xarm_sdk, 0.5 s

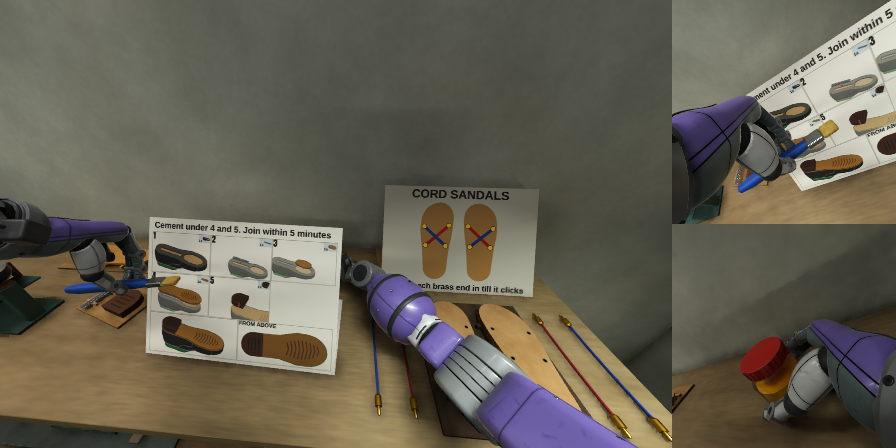R 724 8 32, 23 87 -44, 97 -26 0, 72, tips 15 4 124, 24 92 126, 6 90 125, -10 40 66. L 481 290 242, 0 0 -100, -100 8 0, 9, tips 15 -33 124, 24 -58 126, 7 -57 125, -11 -43 56. Base. Camera 185 -11 506, 85 -10 -52, -12 -99 0
right.set_servo_cartesian([724.5, 8.0, 31.6, -179.5, -63.8, 74.4])
right.set_gripper_position(640)
right.move_thumb(15.3, 3.7, 124.3)
right.move_index(23.8, 91.8, 125.6)
right.move_middle(6.4, 90.1, 125.3)
right.move_ring(-10.2, 40.4, 66.0)
left.set_servo_cartesian([480.9, 290.1, 242.4, -179.8, 0.0, -94.3])
left.set_gripper_position(83)
left.move_thumb(15.3, -33.1, 124.2)
left.move_index(24.5, -57.6, 125.8)
left.move_middle(6.6, -57.4, 125.3)
left.move_ring(-10.6, -43.3, 56.1)
base.move(0.0, 0.0, 0.0)

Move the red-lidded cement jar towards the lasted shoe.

right.set_servo_cartesian([724.5, 7.8, 31.6, -179.5, -63.8, 74.4])
right.set_gripper_position(529)
right.move_thumb(14.8, 7.3, 124.3)
right.move_index(23.7, 83.6, 125.6)
right.move_middle(6.3, 82.2, 125.3)
right.move_ring(-9.4, 39.9, 66.1)
left.set_servo_cartesian([480.9, 290.1, 242.6, -179.8, 0.0, -94.3])
left.set_gripper_position(0)
left.move_thumb(18.0, -51.9, 117.1)
left.move_index(22.0, -47.4, 122.2)
left.move_middle(5.7, -47.4, 120.4)
base.move(-0.1, 0.2, 0.0)
